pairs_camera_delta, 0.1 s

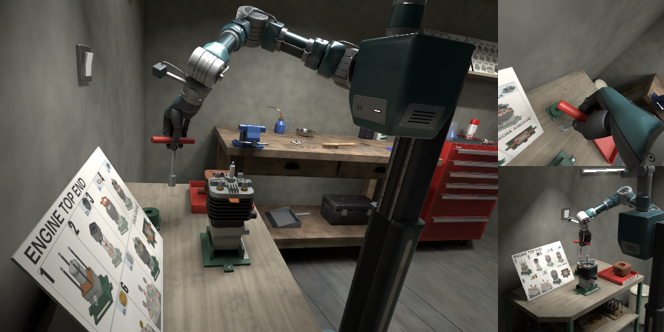R -204 -57 755, -12 98 14, -64 -18 75, 2, tips 18 39 124, 21 56 125, 4 54 126, -12 54 121, -28 72 109. Base. Camera 1265, 12 -95 -30

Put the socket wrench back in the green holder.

position x=-29 y=+21 z=+14 rotation rx=+0.8 ry=-23.4 rz=-7.6 grip=-2 thumb thumb_x=-6 thumb_y=+8 thumb_z=-3 index index_x=+0 index_y=-2 index_z=-1 middle middle_x=+1 middle_y=-6 middle_z=-3 ring ring_x=+0 ring_y=-2 ring_z=-1 little little_x=+0 little_y=+0 little_z=+0 | base forward=+0 left=+0 turn_left=+0.0
